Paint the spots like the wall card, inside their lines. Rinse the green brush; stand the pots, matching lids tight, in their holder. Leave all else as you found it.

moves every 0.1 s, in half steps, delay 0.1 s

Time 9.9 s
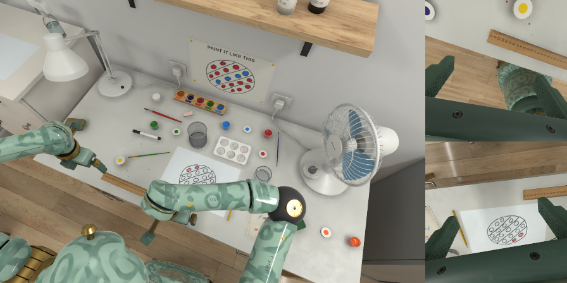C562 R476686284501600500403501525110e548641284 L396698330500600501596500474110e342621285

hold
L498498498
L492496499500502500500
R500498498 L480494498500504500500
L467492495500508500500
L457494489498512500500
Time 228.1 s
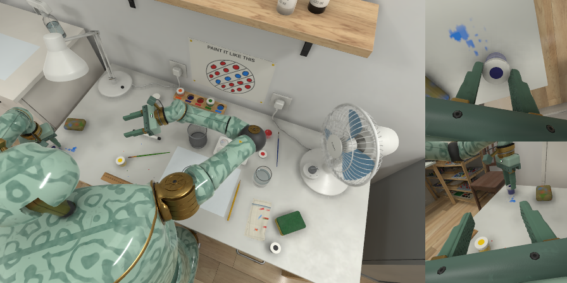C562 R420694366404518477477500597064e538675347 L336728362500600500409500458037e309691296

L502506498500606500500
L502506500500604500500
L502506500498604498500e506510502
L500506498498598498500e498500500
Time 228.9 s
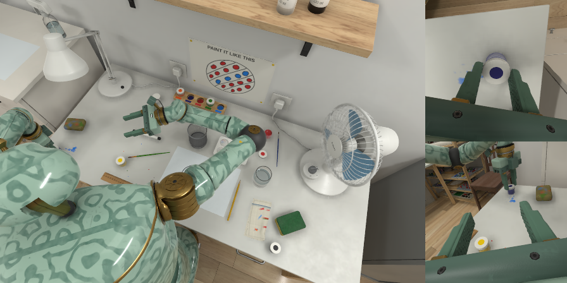C562 R420694366404518477477500597064e538675347 L336728361500600501424500565037e311694296

L500470498498498500500
L503434492498494500500
L521420466500476500500
L541432437500454500500
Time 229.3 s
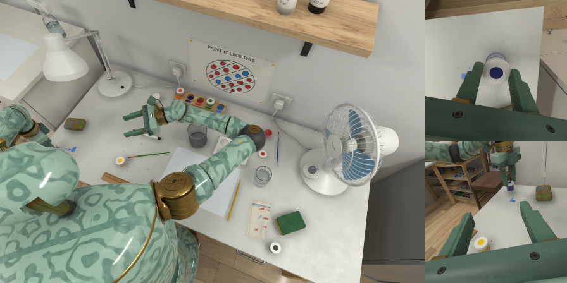C562 R420694367404517477477500597064e538675347 L337719360499600500422499562037e306685297

L557446415498436498500
L571458408498424498500
L586458421498416500500
L600450440498412500500
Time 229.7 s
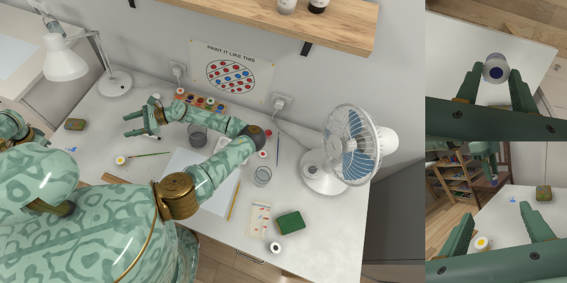C562 R420694366404517477477500597064e538675347 L350708343499600501402499518037e300669294

L609444463498414500500
L613442479498416500500
L614442495500418500500
L613440507502418500500e580414568
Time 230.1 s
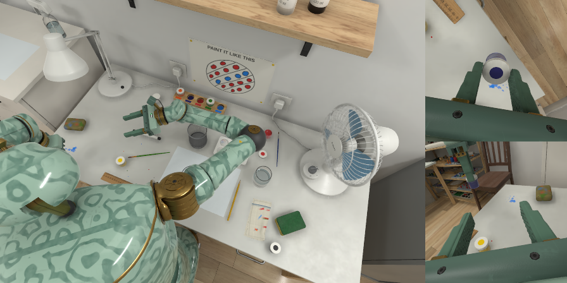C562 R420694367404517477477500597064e538675347 L371698336499600500407499463037e306655305

L614440519502416500500e589414559
L611442531502416500500
L602444552502414500500
L594448571502414498500
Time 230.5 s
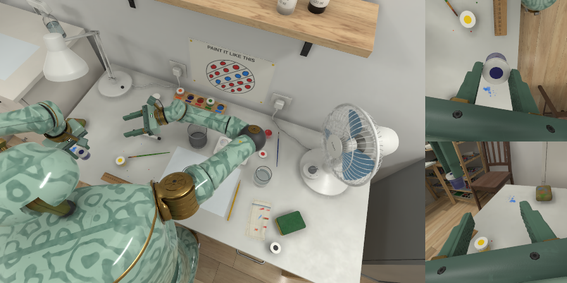C562 R420694366404517477477500597064e538675347 L397684341499600500453499412037e331631319

L579458590502416498500
L568470601504422500500
L559498588504440500500
L553526564504458500500
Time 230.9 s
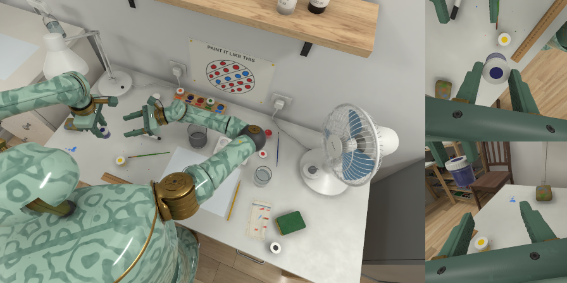C562 R420694367404518477477500597064e538675347 L413677360499600499510499400037e353624324

L543550539504478498500
L533558517
L518540505502500500500
hold
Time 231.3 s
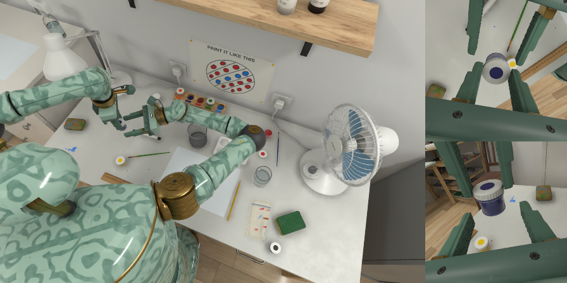C562 R420694367404518477477500597064e538675347 L421687367500600500524500403037e360630328

L502500500
hold
R498500498500500500482
R492504495
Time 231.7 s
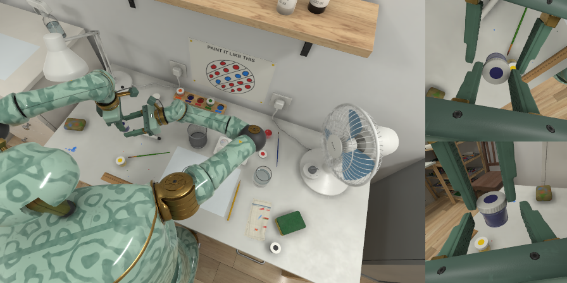C562 R420694367404518477477500597064e538675347 L422688367500600500523500403037e360630328

R487506491500498500460
R489504493500500500460
R496500496500500500490
R498500496500500500490
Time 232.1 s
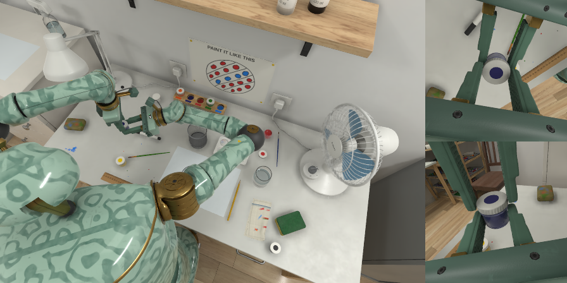C562 R418695366404517477477500597031e537675348 L421688367499600500523500403037e360630328

R496500496500500500490 L504496500500506498500
L504498500500534498500
L504498500500566498500
L504498500500582498500
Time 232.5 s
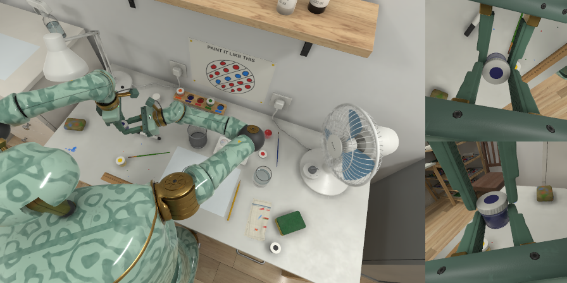C562 R418695366404517477477500597031e537676347 L421688367499600500513500401037e360631328

L504498498500586498500
L504498498500586498500
L506498498500586498500
L506498498500588498500
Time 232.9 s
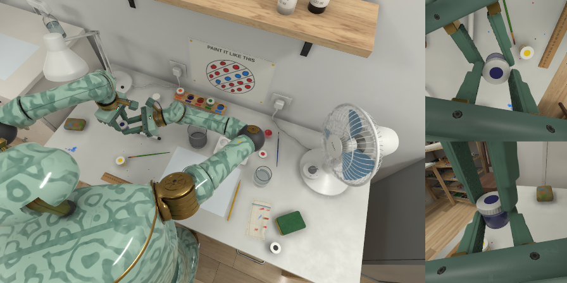C562 R418695366404517478477500597031e537676347 L421688367499600500454499411037e359638331

R500500496502496500500 L504498498498590498500
R500500498 L502498498498590498500
L502498498500590498500
L502498498500588498500
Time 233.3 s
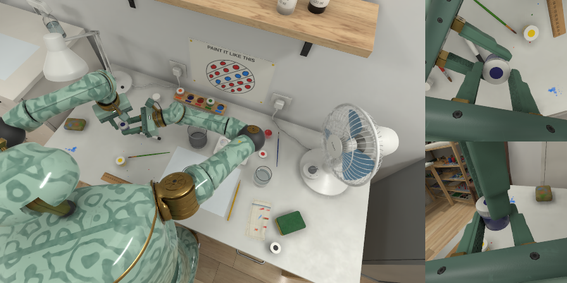C562 R418695365404517478478500597032e537676347 L422688367500600500407500462037e359647333

L502500496500590500500
L502500496498590500500
L502500498498588500500
L500500498498588500500e504522502
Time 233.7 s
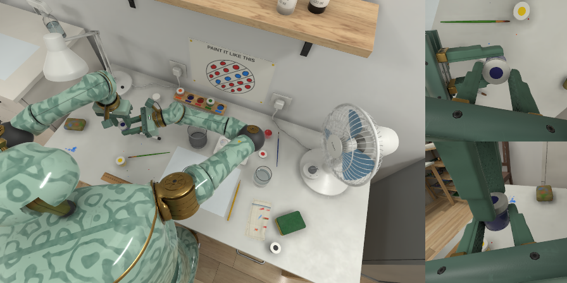C562 R418695365404517478478500598032e537676347 L422688367500600500403500524037e361654333

L500500496500582500500e500508500
L500500496500554500500
L500500496498522500500
L500502498498506500500
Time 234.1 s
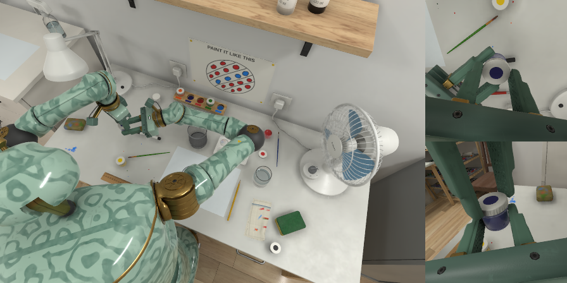C562 R418695365404517478478500597032e537676347 L422688367500600501424500565037e361655333

hold
R500496500500498500533
R500496498
hold
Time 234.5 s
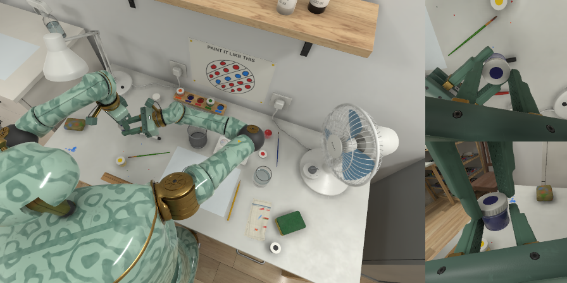C562 R418695366404517478477500597064e537675348 L422688367500600500425500566037e361655334

hold
R508498499500500500500 L496496496
R550498500500514500500 L469484490
R596496498500528500500 L446480482
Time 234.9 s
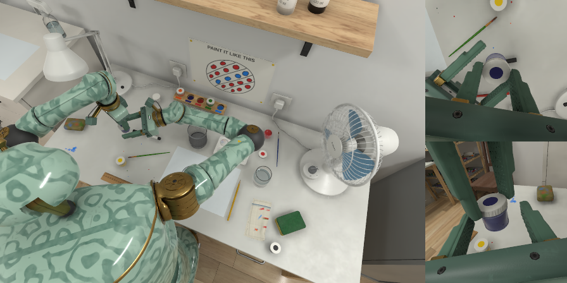C562 R420695366404517478478500598064e540674344 L421688367500600500425500566037e359654333

R620494496502532500500 L459514463
R614494499502530500500 L482560447
R570496500500520500500 L491584442
L493586440
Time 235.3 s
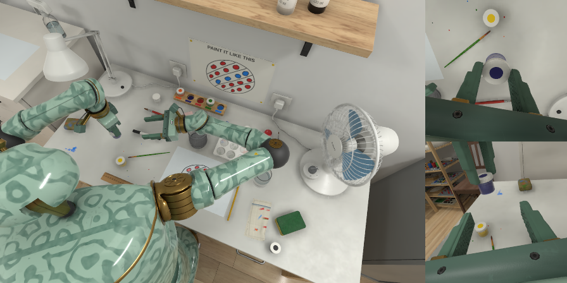C562 R443694366402518501501500600064e554660324 L414694359500600501425500566037e348662331

R500500500 L493584440
L496576444498502500500
L497546464
L499516486
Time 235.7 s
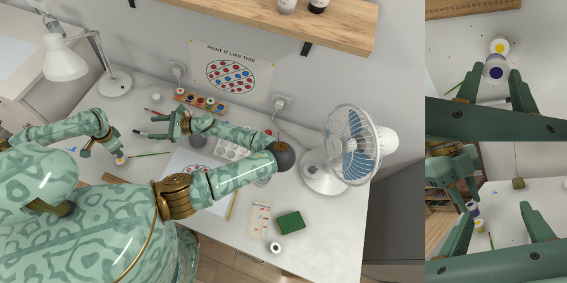C562 R444694366402517502502500600064e554660324 L413712347500600500425500566037e344673329

hold
hold
hold
hold
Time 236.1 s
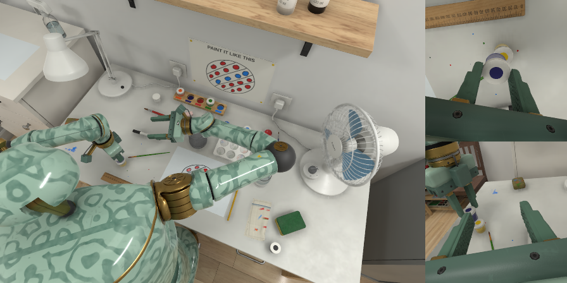C562 R444694366402517502502500600064e554660324 L413712346500600500425500566037e344674329

B500500498
B500498493
B500496484
B500495476
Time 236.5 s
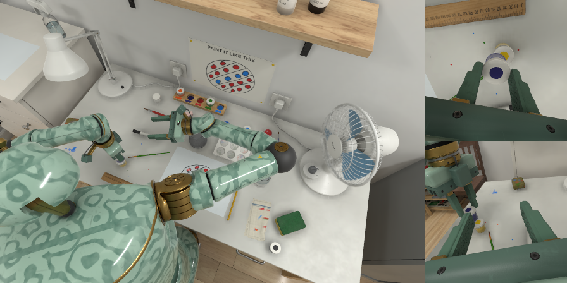C562 R446694366402517504504500600064e557660322 L414712347500600500426500567037e347674331

B500494468
B499492460
B499490453
B499488446
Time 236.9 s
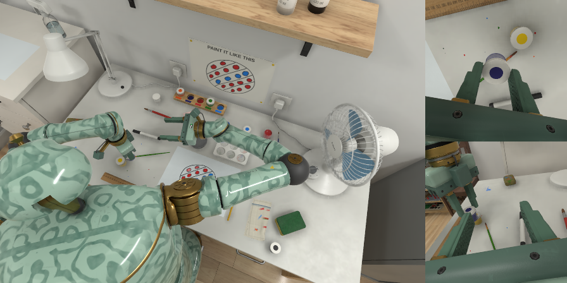C562 R459694365402517512512500599064e564660312 L425712349500600500432500574037e356673338

B499487440
B499486434
B499485429
B498484425
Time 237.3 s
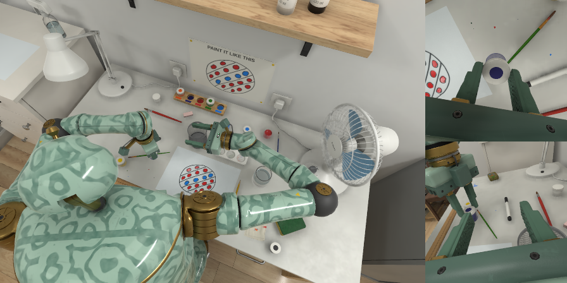C562 R489694359407517532532500595064e583660282 L453712350500600500449500586037e386673355

B498483422
B498483420
B498483418
B498482417
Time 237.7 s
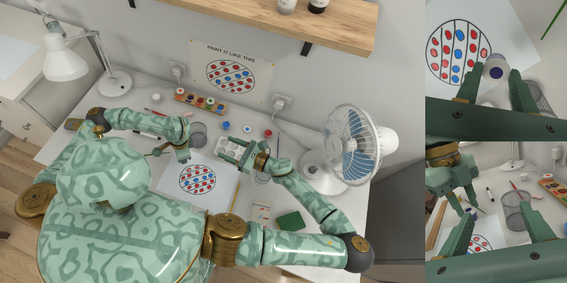C562 R517694346415517550551500586064e593660256 L480712345500600500468500595037e412673363

L500498498 B498482417
B498483418
B499483420
B499484423
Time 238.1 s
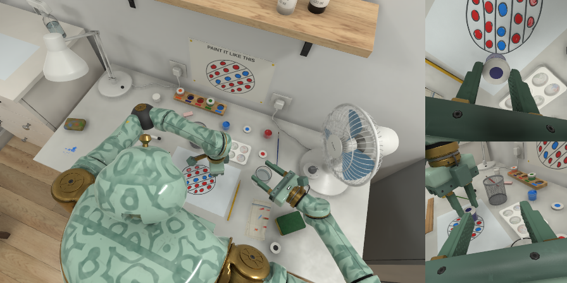C562 R547694324430517570571500571064e597660217 L511712331500600500492500600037e449673366

B498484426
B498485430
B499486435
B499488441
